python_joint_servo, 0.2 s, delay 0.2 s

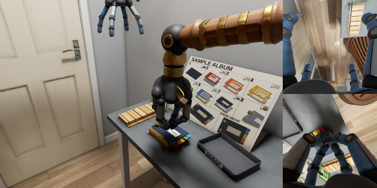R joints 11 78 -108 107 73 -76 -4, 493 117 134, 0 0 -100, -24 97 0, 10, tips 0 -13 177, 15 -1 177, 0 17 178, -15 -1 178. L joints 82 88 -82 101 89 -99 150, 589 583 392, -1 0 -100, 64 -77 0, 195, tips 0 110 179, 110 0 179, 0 -110 179, -110 0 179. Torso joints 452. Base. Camera 122 -224 496, 53 72 -45, 80 -60 0
right.servo_j([0.194, 1.368, -1.887, 1.862, 1.275, -1.329, -0.075])
right.gripper.move(0.010)
right.move_thumb(0.000, -0.013, 0.177)
right.move_index(0.015, -0.001, 0.177)
right.move_middle(0.000, 0.017, 0.178)
right.move_ring(-0.015, -0.001, 0.178)
left.servo_j([1.424, 1.533, -1.429, 1.770, 1.561, -1.719, 2.610])
left.gripper.move(0.195)
left.move_thumb(0.000, 0.110, 0.179)
left.move_index(0.110, 0.000, 0.179)
left.move_middle(0.000, -0.110, 0.179)
left.move_ring(-0.110, 0.000, 0.179)
torso.move(0.452)
base.move(0.000, 0.000, 0.000)

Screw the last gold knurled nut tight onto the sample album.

right.servo_j([0.090, 1.418, -1.840, 1.712, 1.372, -1.330, -0.426])
right.gripper.move(0.000)
right.move_thumb(0.000, 0.006, 0.164)
right.move_index(-0.014, 0.001, 0.157)
right.move_middle(0.000, -0.014, 0.156)
right.move_ring(0.014, 0.002, 0.157)
left.servo_j([1.424, 1.532, -1.429, 1.771, 1.560, -1.719, 2.611])
